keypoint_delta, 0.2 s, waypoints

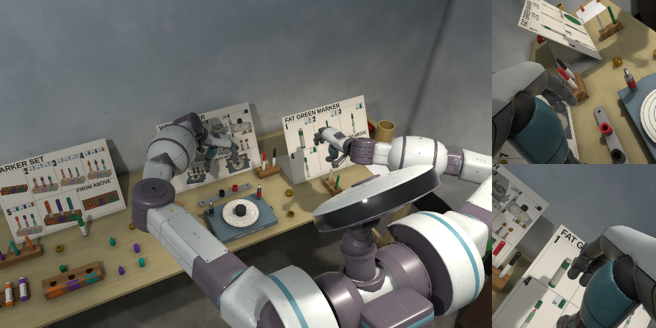R 316 1070 1259, -10 89 44, -40 -44 80, 56, tips 22 20 153, 33 96 155, 9 96 155. L -91 1134 1245, 0 100 2, -85 1 -52, 97, tips 21 1 153, 34 -117 155, 9 -117 155. Base. Camera 1309, 1 67 74, 100 -1 0

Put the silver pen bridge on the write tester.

R504500502499498503504502497t499499500i500500500 L505535509502499499497501490t500500500i500500500m500501500
